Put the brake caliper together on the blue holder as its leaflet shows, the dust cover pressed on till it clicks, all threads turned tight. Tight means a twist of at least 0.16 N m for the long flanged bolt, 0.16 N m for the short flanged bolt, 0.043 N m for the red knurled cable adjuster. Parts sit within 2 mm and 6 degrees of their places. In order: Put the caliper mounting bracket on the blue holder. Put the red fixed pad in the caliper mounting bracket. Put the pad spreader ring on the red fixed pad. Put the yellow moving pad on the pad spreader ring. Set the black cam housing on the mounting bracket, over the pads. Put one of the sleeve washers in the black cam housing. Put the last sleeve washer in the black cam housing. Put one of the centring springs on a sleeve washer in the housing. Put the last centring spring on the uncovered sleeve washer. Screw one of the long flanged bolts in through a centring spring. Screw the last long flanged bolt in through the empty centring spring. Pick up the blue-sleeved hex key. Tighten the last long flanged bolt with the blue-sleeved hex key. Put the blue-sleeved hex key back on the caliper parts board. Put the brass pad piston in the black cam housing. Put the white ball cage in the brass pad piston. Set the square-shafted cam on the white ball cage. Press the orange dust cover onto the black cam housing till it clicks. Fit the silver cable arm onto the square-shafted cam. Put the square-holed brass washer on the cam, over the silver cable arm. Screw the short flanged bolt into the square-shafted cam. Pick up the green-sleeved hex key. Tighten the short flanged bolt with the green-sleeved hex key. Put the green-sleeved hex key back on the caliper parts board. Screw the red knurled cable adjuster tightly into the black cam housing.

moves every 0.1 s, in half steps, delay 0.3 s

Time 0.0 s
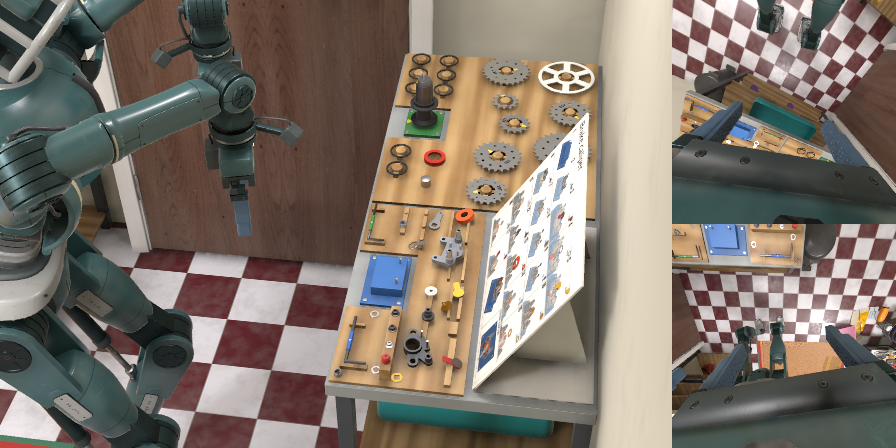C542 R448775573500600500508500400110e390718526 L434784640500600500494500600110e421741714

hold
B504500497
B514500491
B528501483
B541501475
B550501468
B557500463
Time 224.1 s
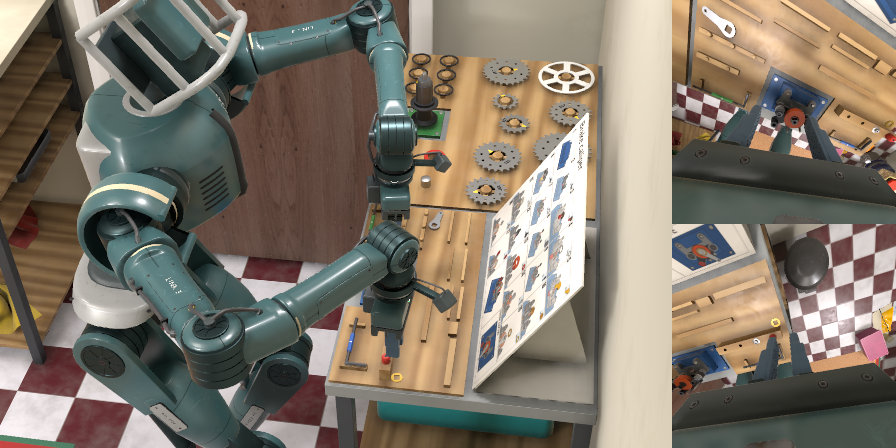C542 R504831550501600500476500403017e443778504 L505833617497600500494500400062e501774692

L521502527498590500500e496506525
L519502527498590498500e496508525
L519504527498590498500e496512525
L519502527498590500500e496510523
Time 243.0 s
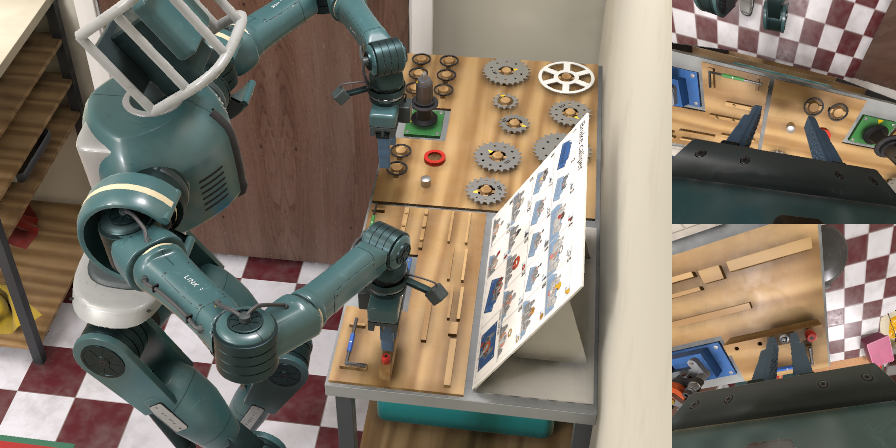C542 R502846567501600500483500402018e452783510 L505831670500600499519501598061e478781740

hold
hold
hold
hold
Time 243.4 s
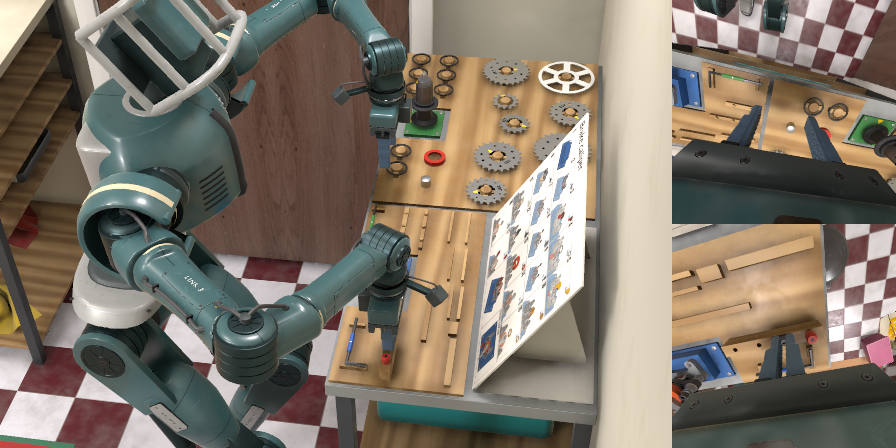C542 R502847567501600500483500401007e452784510 L505831670500600499519501598061e478781740

R500496500
R502490500
R502484500
R500478500
R499458504500498500500
R499440516500490500500
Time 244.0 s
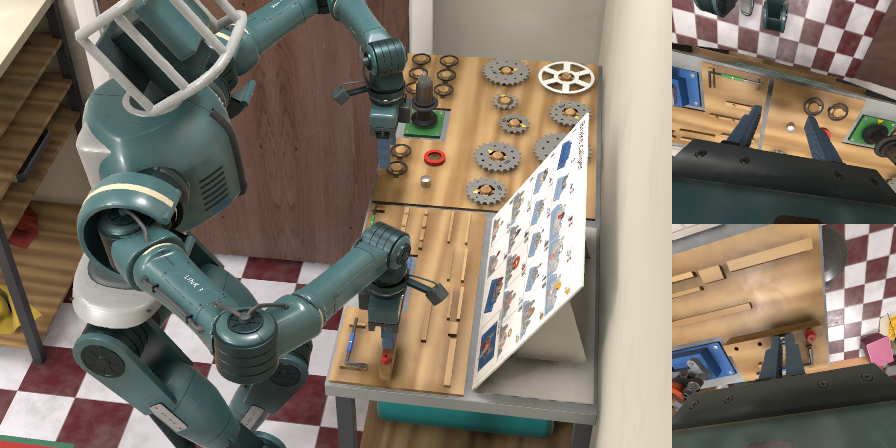C542 R502846567501600500483500401007e452783510 L505831670500600499519501598061e478781740

R501442553500466500500
R500456589500440500500 L500500500
R499476610500426500500e562478566
R499490618500422500500
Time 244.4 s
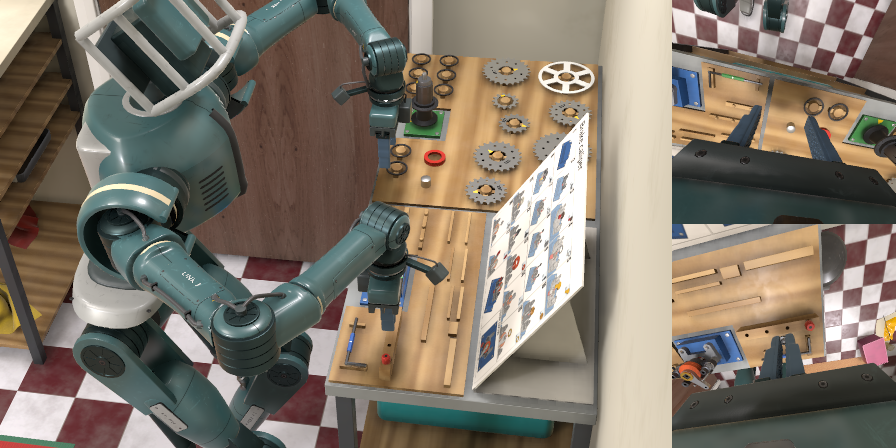C542 R502835569502600500490500401007e453780510 L505831670500600499519501598061e478781740

R497496620500420500500
R498498614500424500500
R498506590500440500500
R498512559502460500500
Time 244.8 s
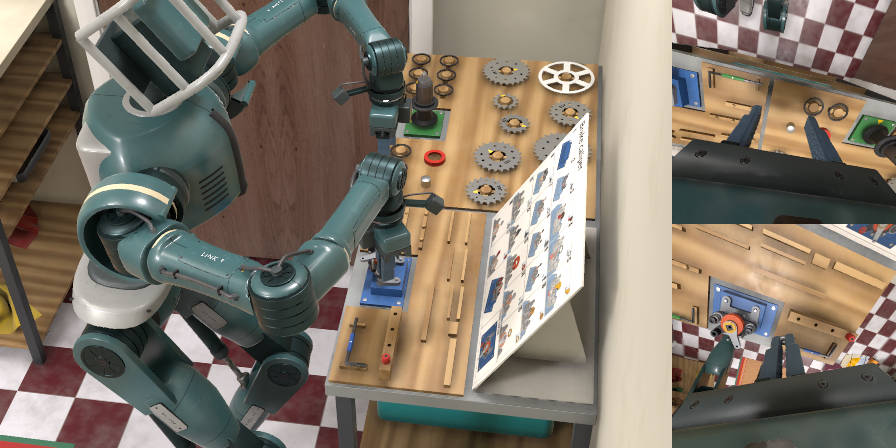C542 R501831594501600500545499411007e465775524 L505831670500600499519501598061e478781740

R499510529502480500500
hold
hold
hold
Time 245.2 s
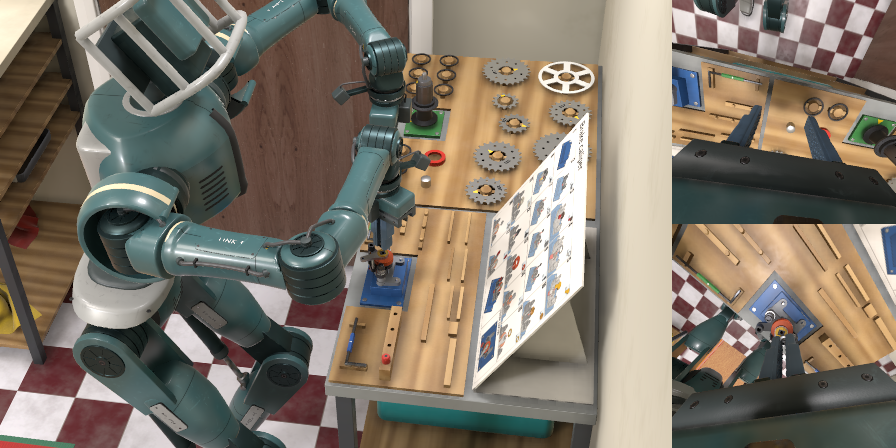C542 R500832611501600500577499436007e475777539 L505831670500600499519501598061e478781740

R500506498
R500512500502500500500
R500512500
R500510498
R500506500
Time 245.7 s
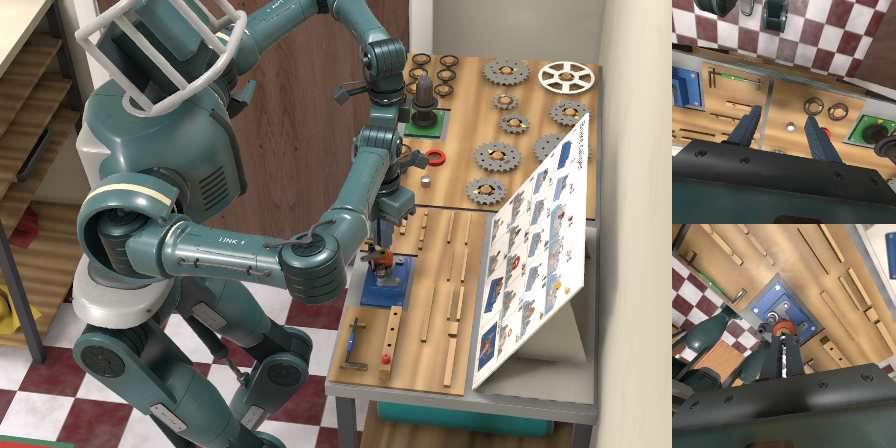C542 R500833611501600500577499436007e475777540 L505831670500600499519501598061e478781740

R500504500
R500504500
R500506500
hold
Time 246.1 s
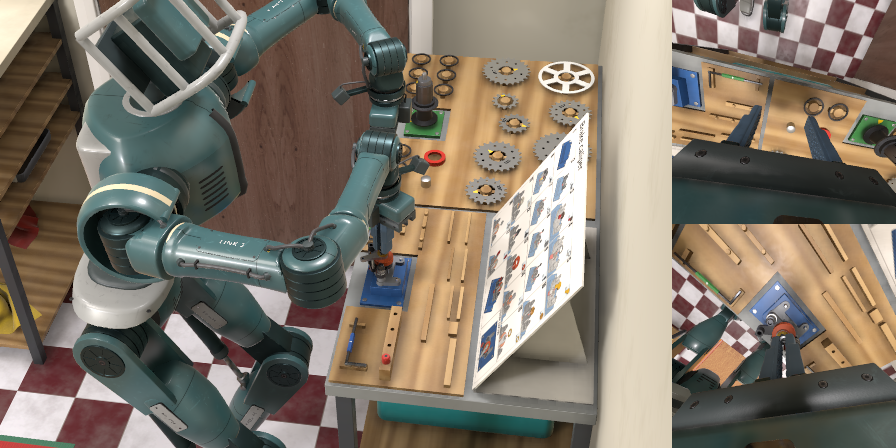C542 R500835611501600501577500436007e475779539 L505831670500600499519501598061e478781740

R500504500
hold
hold
hold
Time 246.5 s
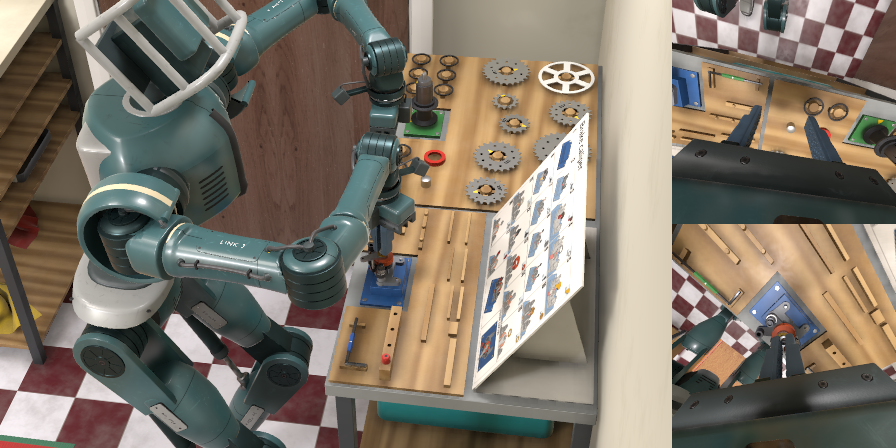C542 R500836611501600501577500436007e475779539 L505831670500600499519501598061e478781740

hold
hold
hold
hold
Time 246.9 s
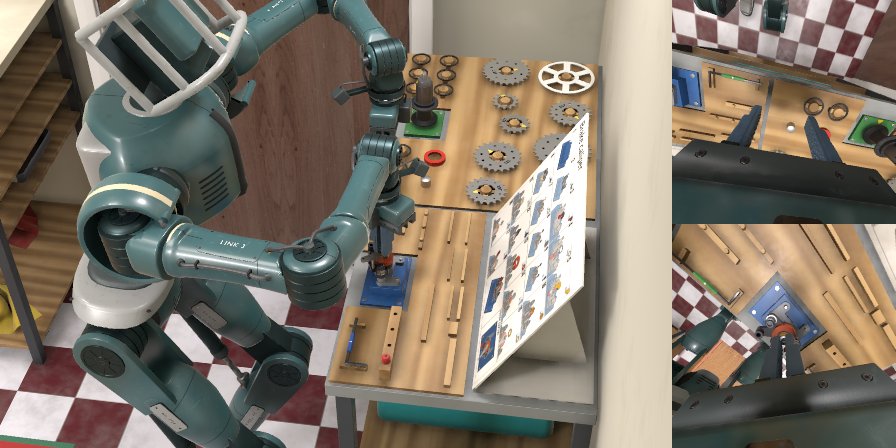C542 R500836611501600501577500436007e475779539 L505831670500600499519501598061e478781740

R500508500
R500516500500508500500
R498516500498546500500
R498516500498588502500e501494504
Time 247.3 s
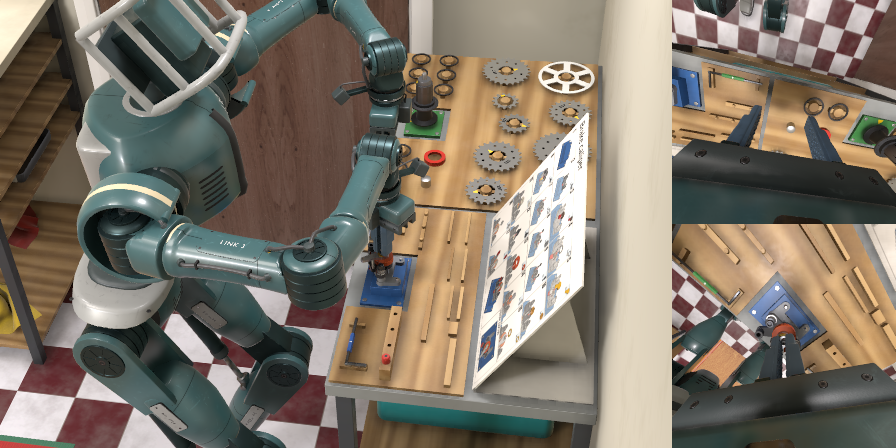C542 R500836611501600501577500436007e475779539 L505831670500600499519501598061e478781740

R498516500500608502500
R498516500500612502500
R498516500500614502500
R498516500500614502500
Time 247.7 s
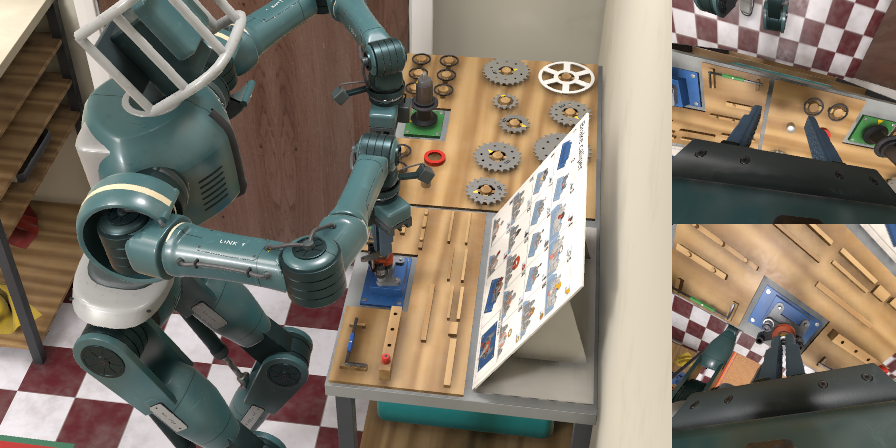C542 R500837611502600500551499414007e475778540 L505831670500600499519501598061e478781740

R498516500502612502500
R498516500502612502500
R498516500502614502500e500494502
R498516500500614502500
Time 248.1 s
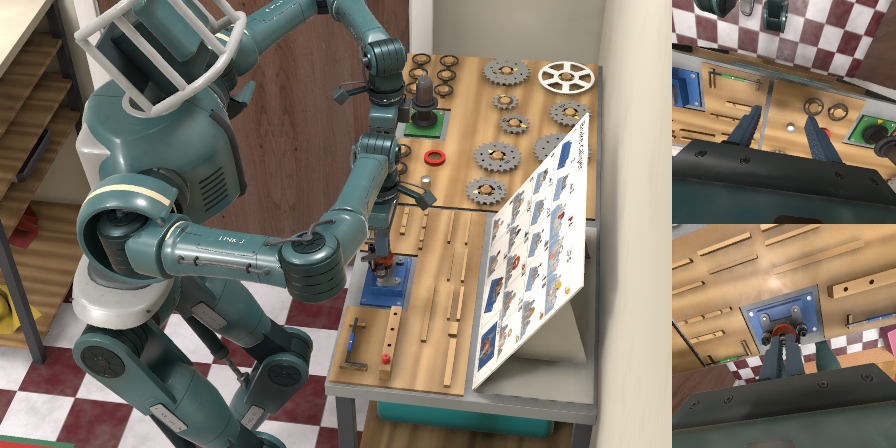C542 R500837611502600500469500405007e475777540 L505831670500600499519501598061e478781740

R498516500500612502500
R498516500502612502500
R498516500502612502500
R498516500502612502500e501496504
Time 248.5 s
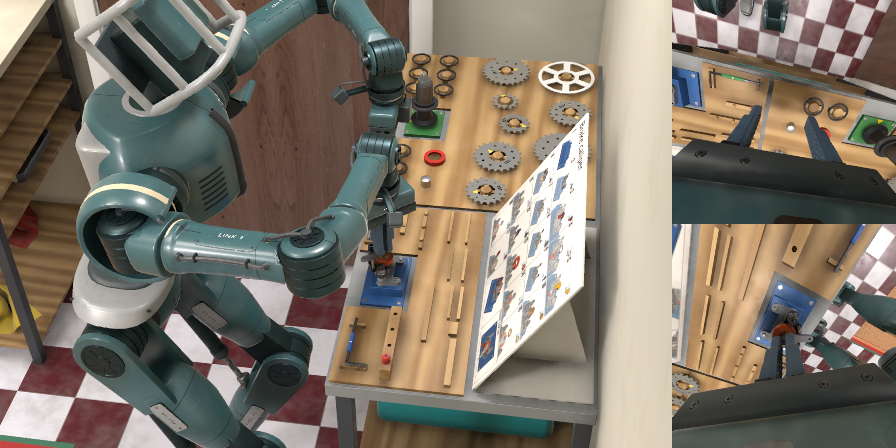C542 R501837612502600500408502461007e475774541 L505831670500600499519501598061e478781740

R498516500500612502500e501492506
R498516500500614502500e501494506
R498516500502614502500e501496504
R498516500502612502500e498490502
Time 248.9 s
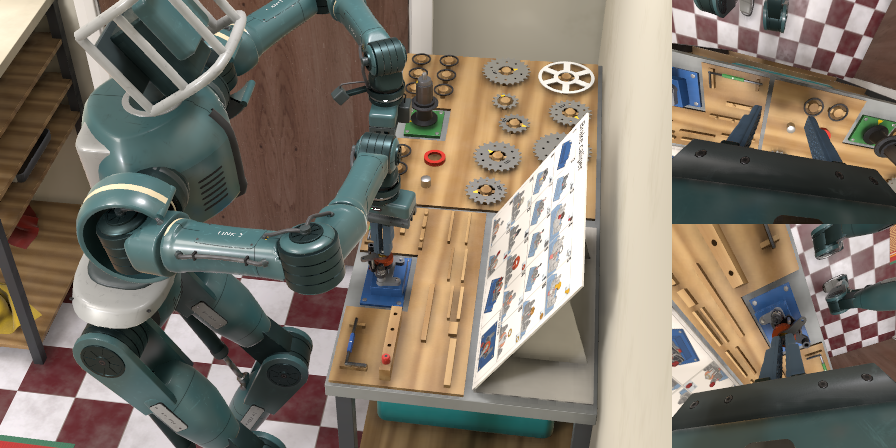C542 R501837612502600500410502543007e475773541 L505831670500600499519501598061e478781740

R498514500502612502500e498490502
R500514500500612502500
R500514500500612502500
R498514500500614502500
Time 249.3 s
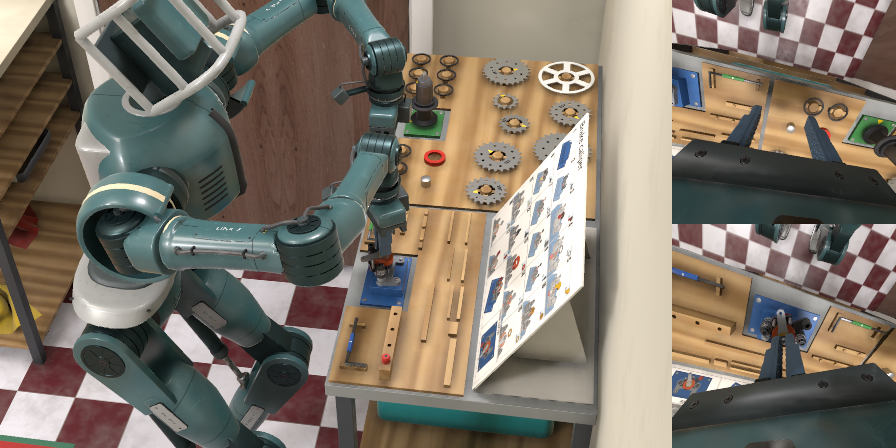C542 R501837611502600500474500596007e475769541 L505831670500600499519501598061e478781740

R498514500502614502500
R498514500502612502500
R500514500502612502500
R500512500500606502500e497482509
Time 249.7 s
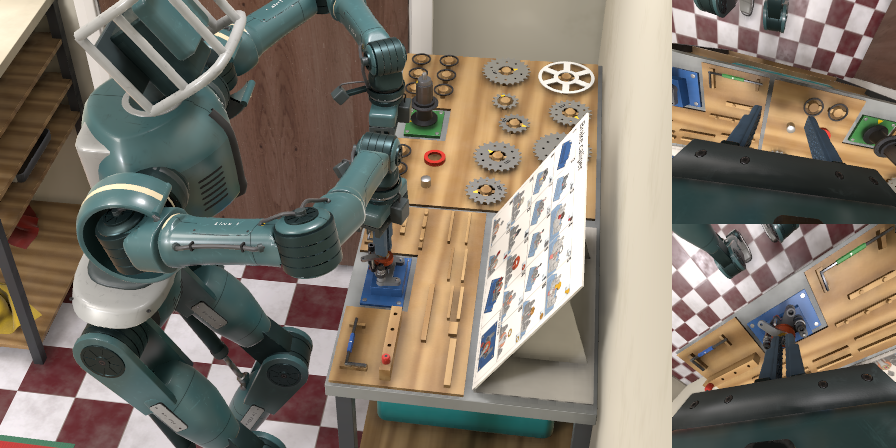C542 R501837611502600500555500583007e474767542 L505831670500600499519501598061e478781740

R500506500500566502500
R500500500500524500500
hold
hold
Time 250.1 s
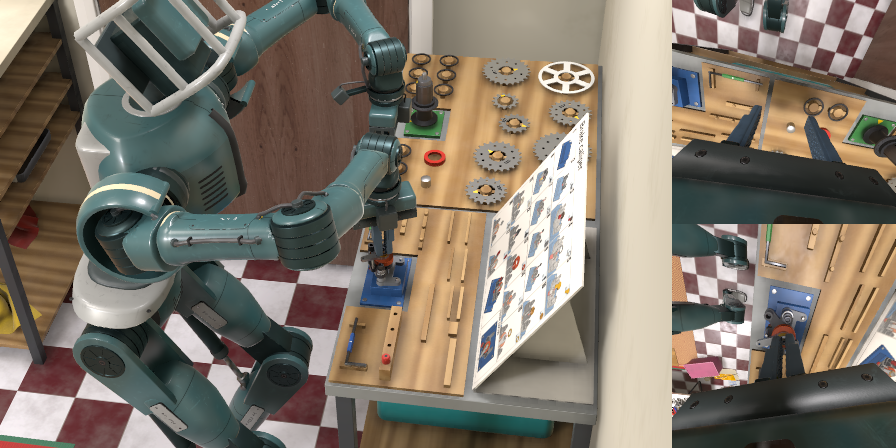C542 R501837611501600500599499516007e473763543 L505831670500600499519501598061e478781740

hold
hold
R500500500500500500510
R500500500500500500506
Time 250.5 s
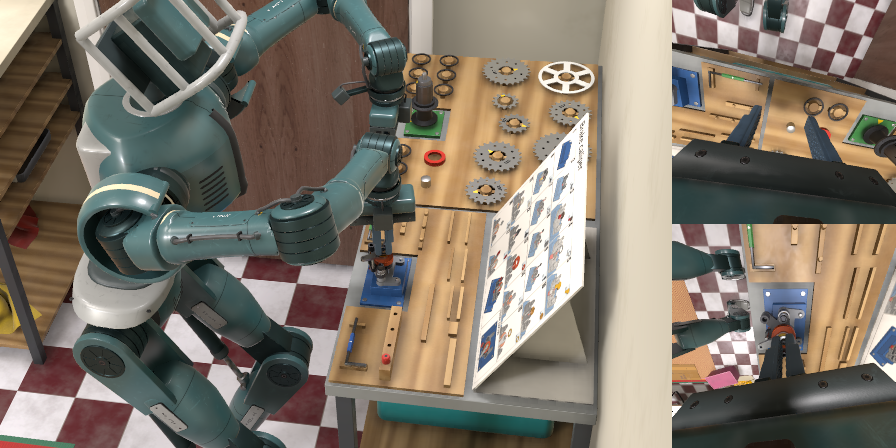C542 R500837611501600500600499505007e473762544 L505831670500600499519501598061e478781740

hold
hold
R500500500500492500500
R498498500500454500500
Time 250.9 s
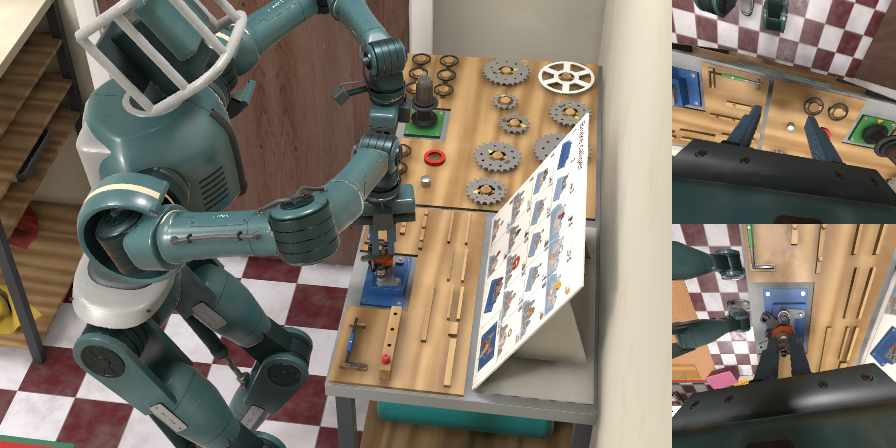C542 R500837611501600500600499505013e473762544 L505831670500600499519501598061e478781740

R498498500500412500500
R498500498498392500500
R500500500498390500500
R500502500500390500500
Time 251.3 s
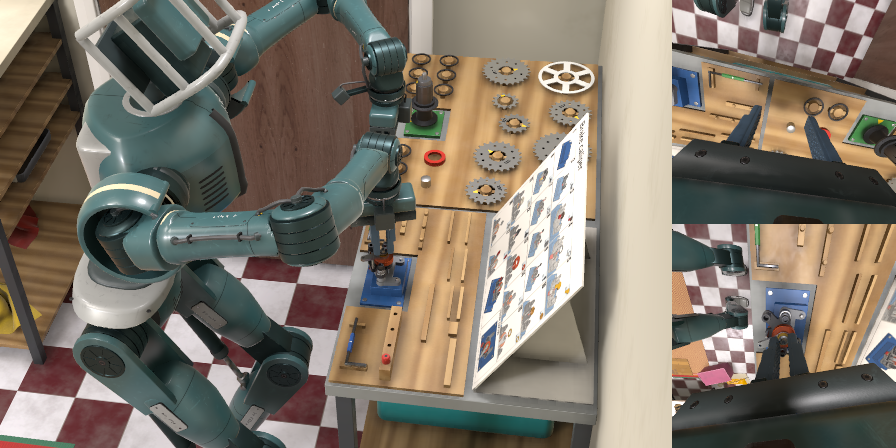C542 R500837611501600500598499520013e473763543 L505831670500600499519501598061e478781740

R500500500500388500500
R500500498498388500500
R500500500500390500500
R500502500500390500500e502510498
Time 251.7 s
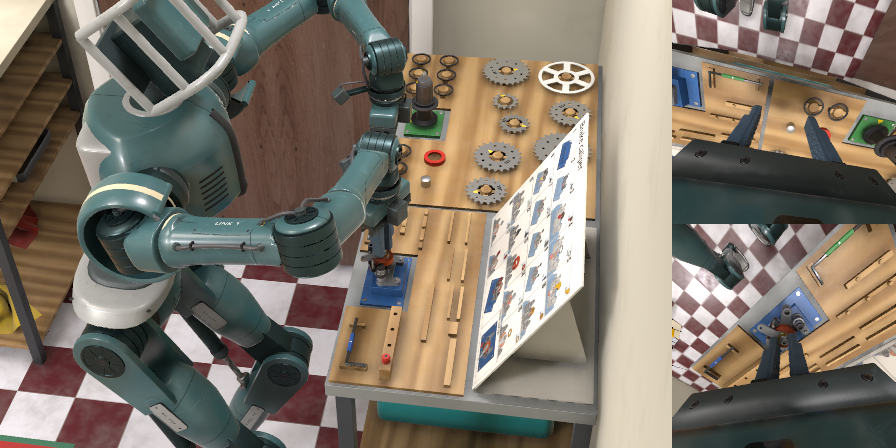C542 R500836611501600500551499586013e474767542 L505831670500600499519501598061e478781740

R500502500500388500500
R500500500500390500500
R500500500500390500500
R500500500500390498500
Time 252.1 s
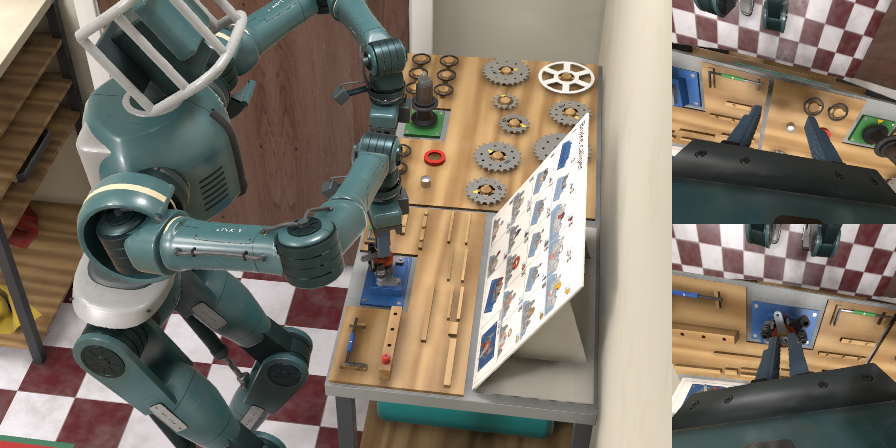C542 R500836611501600500469500595013e475771541 L505831670500600499519501598061e478781740

R500502500500390498500
R500502500500388500500
R500500500500390500500e500502498
R500500500500390500500
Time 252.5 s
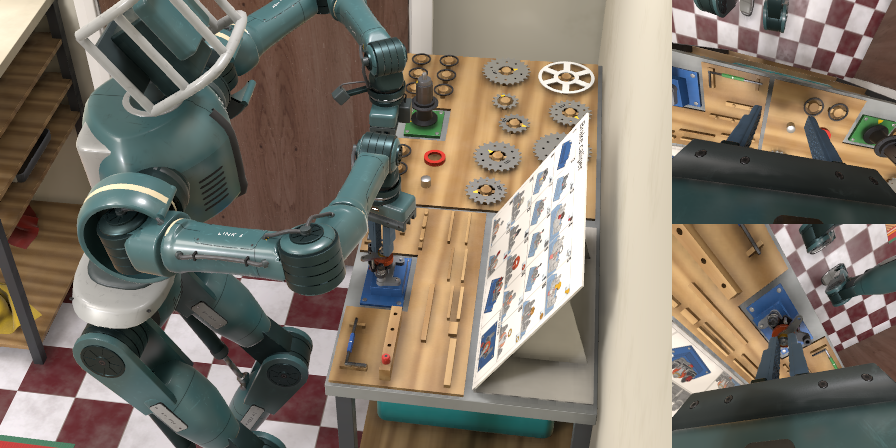C542 R500836611501600500409501540013e475774540 L505831670500600499519501598061e478781740

R500500500498390500500
R500500500498388500500
R500500500500396500500
R500500500500436500500
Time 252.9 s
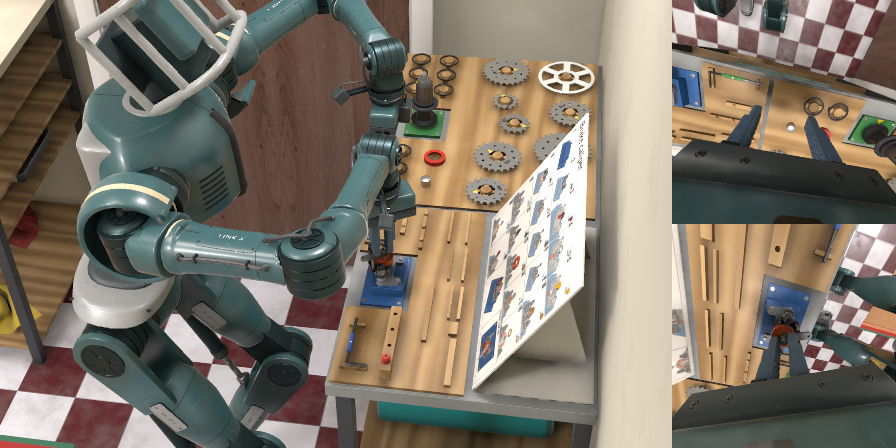C542 R500837611501600500409501458013e475775540 L505831670500600499519501598061e478781740

hold
hold
hold
R502500500500500500500
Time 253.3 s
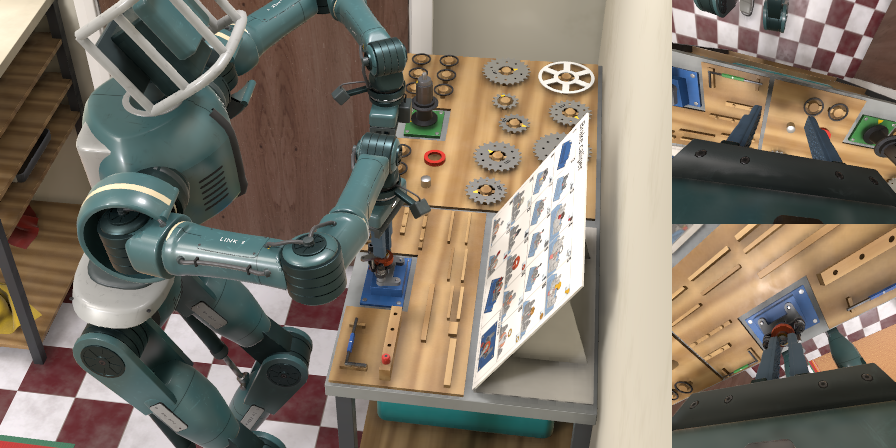C542 R500837611501600500457500410013e475777540 L505831670500600499519501598061e478781740

R502500500500500500487
hold
hold
hold
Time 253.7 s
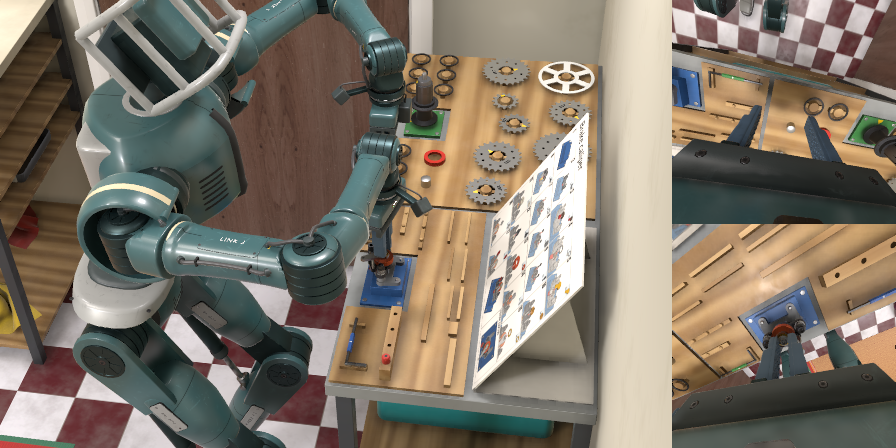C542 R500836611501600500458500409012e475777540 L505831670500600499519501598061e478781740

R500500500500508500500
R500500500500546500500
R500500500500588500500
R500500500500608500500
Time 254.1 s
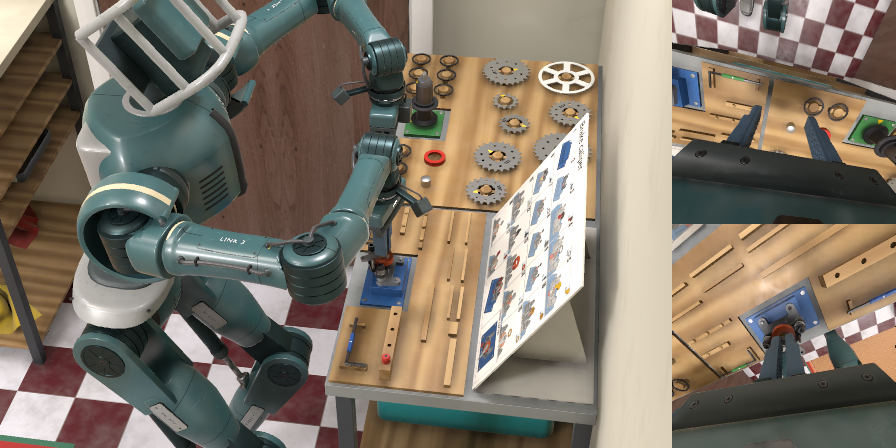C542 R500836611501600500458500409007e475777540 L505831670500600499519501598061e478781740

R500500502500610500500e498486500
R500500502500610500500
R500500500500610500500
R500500500502612500500
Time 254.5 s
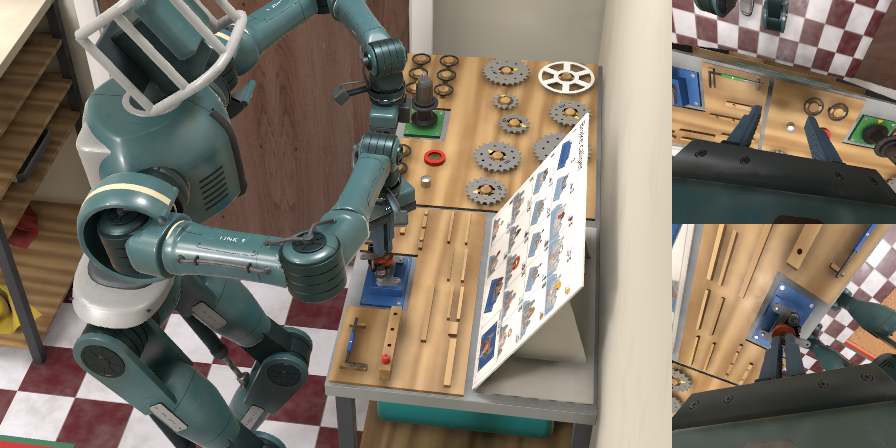C542 R500836611501600499411500454007e475777540 L505831670500600499519501598061e478781740

R500500500502612498500
R500500500500610500500e499484504
R500500500500610500500
R500502500500610500500
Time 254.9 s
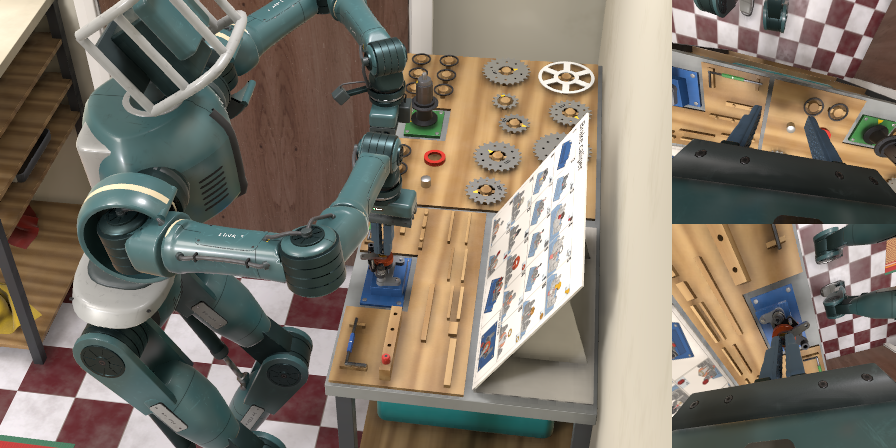C542 R500837611501600500407501536007e475774541 L505831670500600499519501598061e478781740

R500500500500612500500
R500500500500612500500e497480505
R500500500500610500500
R500500500500610500500
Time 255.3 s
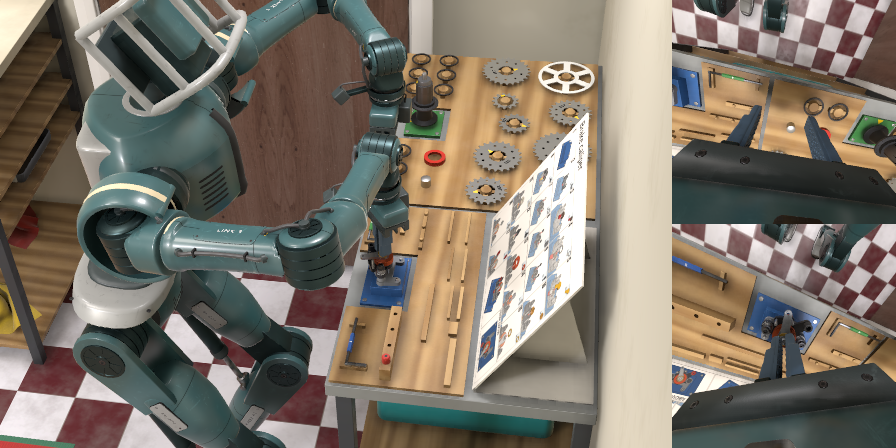C542 R500837611501600500465500594007e475771541 L505831670500600499519501598061e478781740

R500500500500610500500
R498500500500610500500
R498500500500612500500
R500500500500612502500
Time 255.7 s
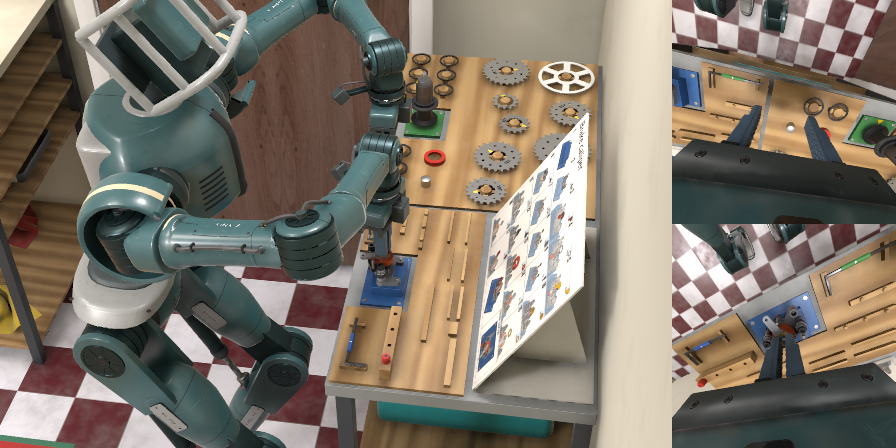C542 R500837611501600500547500588007e474768542 L505831670500600499519501598061e478781740

R500500500500602502510
R500500500500564500506e497484505
hold
hold
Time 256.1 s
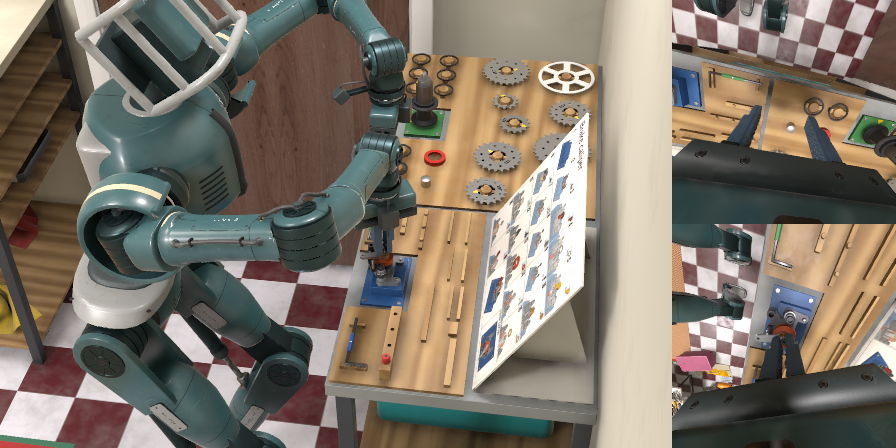C542 R500837611501600500597499524007e474765543 L505831670500600499519501598061e478781740

R500500500500492500500
R500500500500454500500
R500500500500410500500
R500500500500392500500
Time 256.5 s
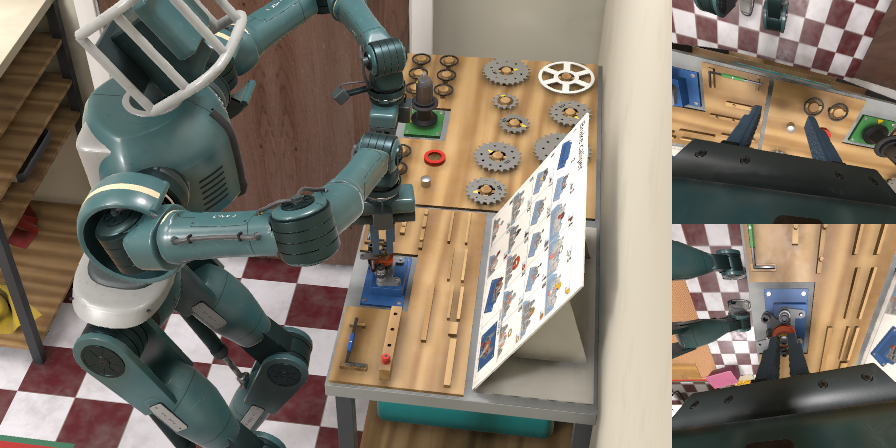C542 R500837611501600500600499506013e473763544 L505831670500600499519501598061e478781740

R500500500500390500500
R500500498498390500500
R502500500498390500500
R500500500500390500500
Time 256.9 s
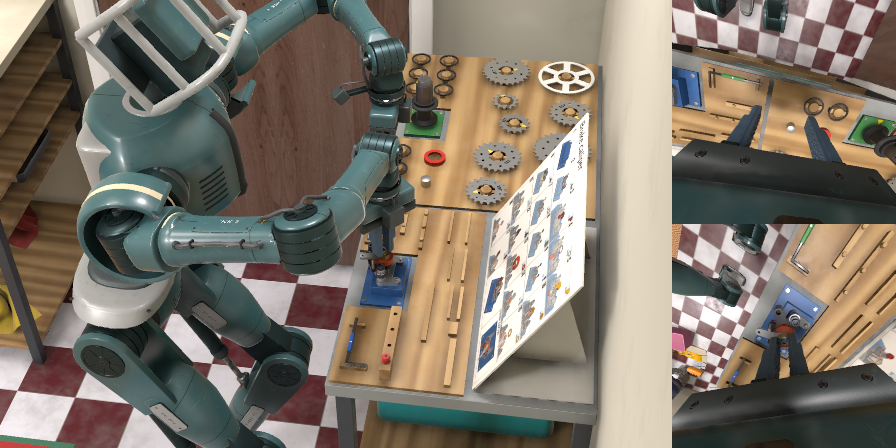C542 R500837611501600500575499566013e474766542 L505831670500600499519501598061e478781740

R500500500500390500500e501512496
R500500500500388500500
R500500502500388500500
R500500500500390500500
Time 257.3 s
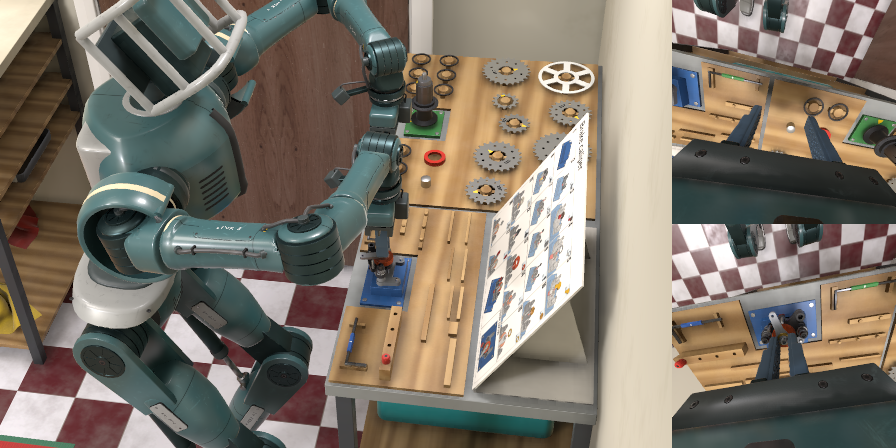C542 R500837611500600499501501600013e475770541 L505831670500600499519501598061e478781740

R500500500500390500500
R500500500500390500500e499504496
R500502500500390500500
R500500500500388500500
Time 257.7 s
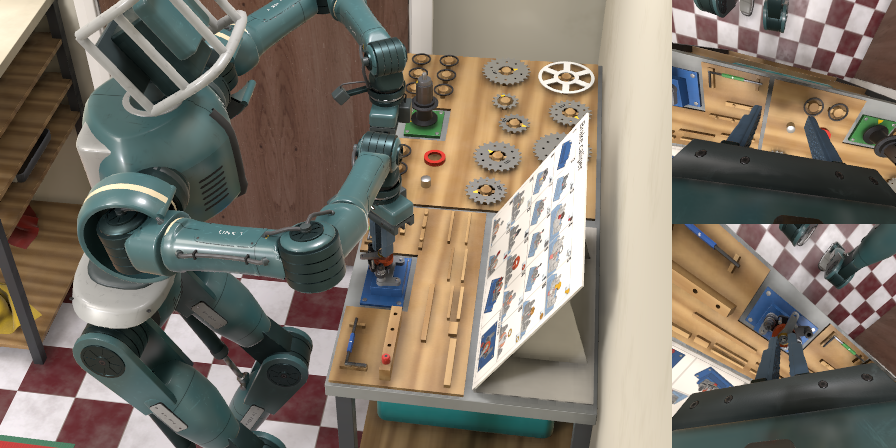C542 R500836611501600500426501567013e475773541 L505831670500600499519501598061e478781740

R500500500500388500500
R502500500500390500500
R500500500500390500500
R500500500500390500500
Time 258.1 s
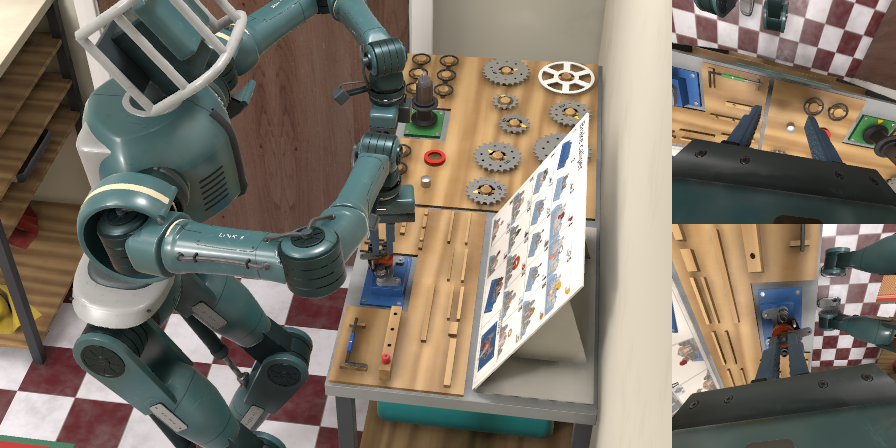C542 R500837611501600500401501488013e475775540 L505831670500600499519501598061e478781740

R500500500500396500500
R500500500498436500500
R500500500498478500500
hold
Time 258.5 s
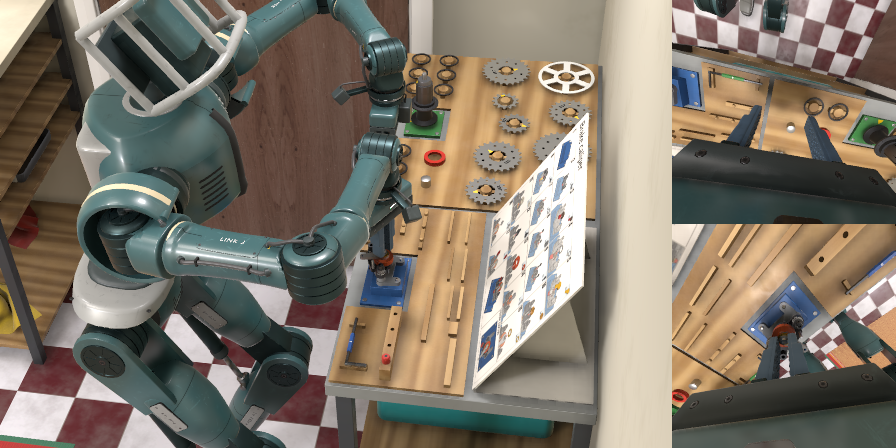C542 R501837611501600500442501418013e475777540 L505831670500600499519501598061e478781740

hold
R500500500500502500487
hold
hold
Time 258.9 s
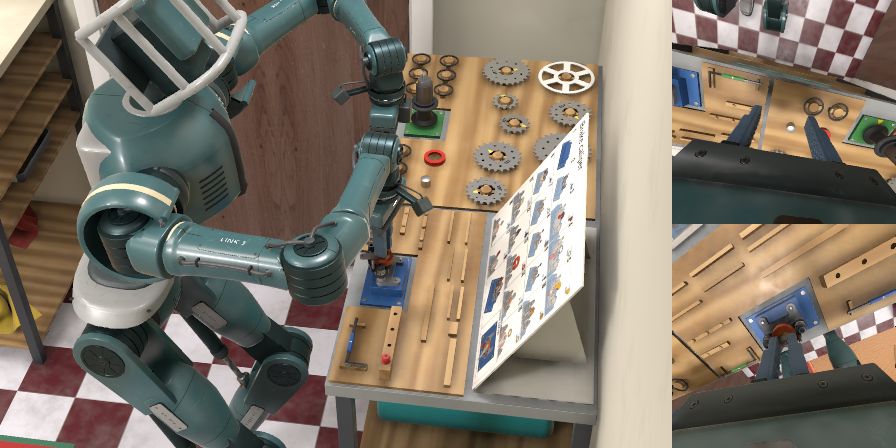C542 R501836611501600499459500409013e476778540 L505831670500600499519501598061e478781740

hold
R500502500500508500500
R500502500500546500500e498488498
R500502500500588500500
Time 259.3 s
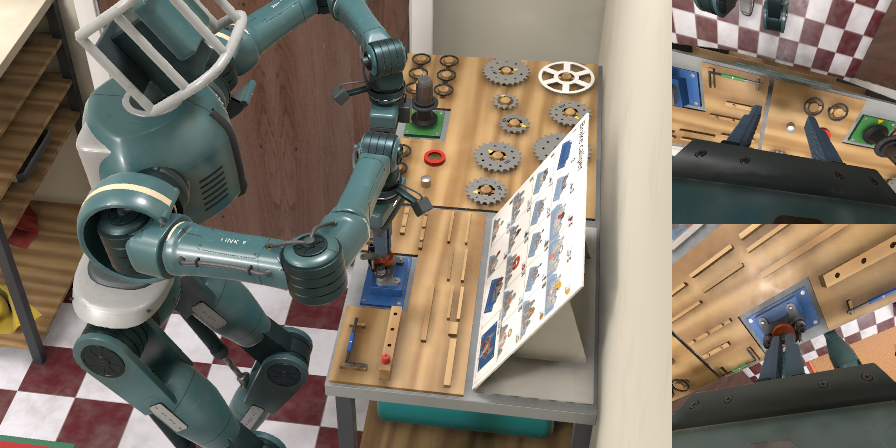C542 R501836611501600499458500409006e476778540 L505831670500600499519501598061e478781740

R500502500500608500500
R500502500500610500500
R500502500500610500500
R500502500500610500500
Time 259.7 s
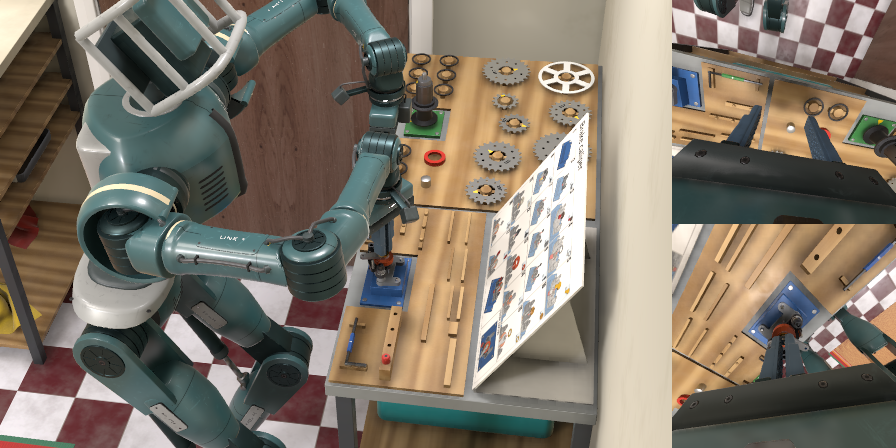C542 R501836611501600499423500437006e476776540 L505831670500600499519501598061e478781740

R500502500500612498500
R500502500500612498500e498486502
R500502500500610500500
R500502500500610500500
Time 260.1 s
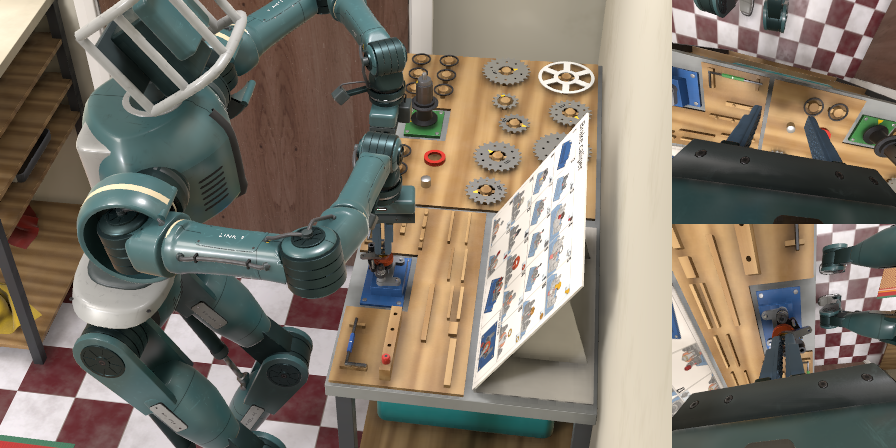C542 R501837611500600500401501516006e475775541 L505831670500600499519501598061e478781740

R500502500500610500500
R500502500500612500500e496480501
R500502500500612500500
R500502500500610500500
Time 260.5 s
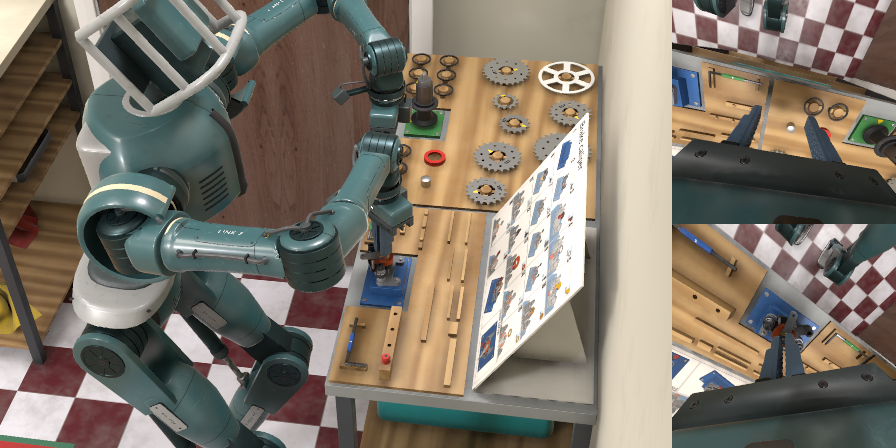C542 R500837611501600499446501584006e475772541 L505831670500600499519501598061e478781740

R500502500500610500500
R500502500500610500500
R500502500500610500500
R500502500500612500500
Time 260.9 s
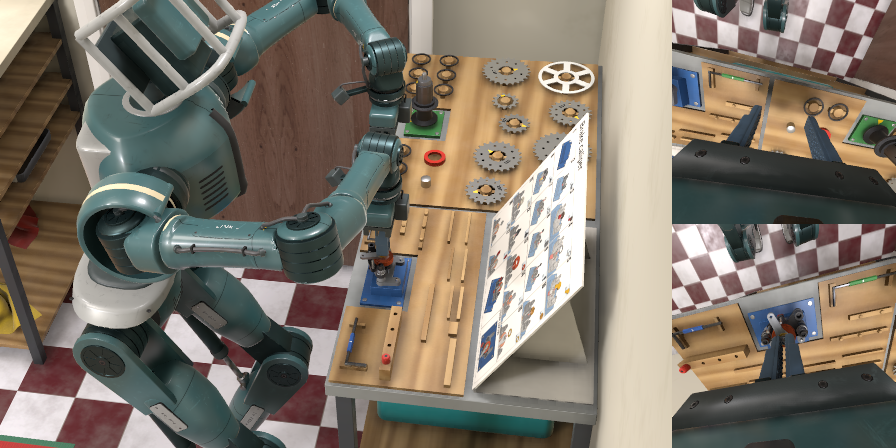C542 R500837611500600500528500596006e474769542 L505831670500600499519501598061e478781740

R500502500500612500500
R498502500500602500510e495478509
R500502500500564500507
R500502500
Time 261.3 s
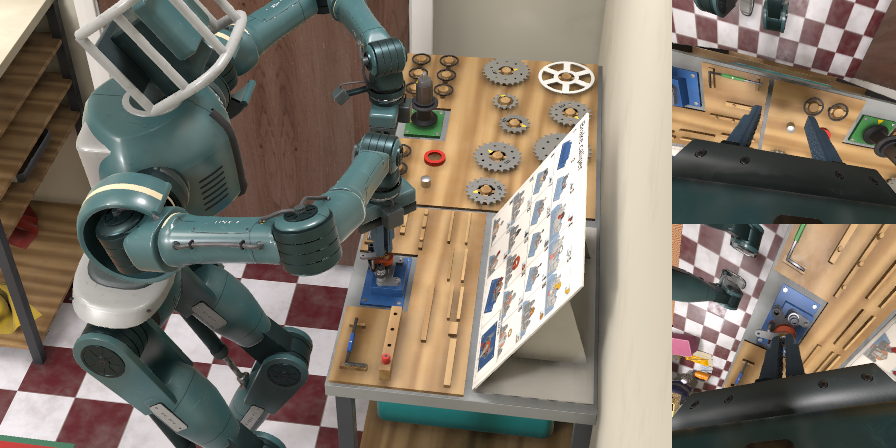C542 R500837611501600500590499543006e474766542 L505831670500600499519501598061e478781740

hold
R500498500500492500500
R500498500500454500500
R500498500500412500500
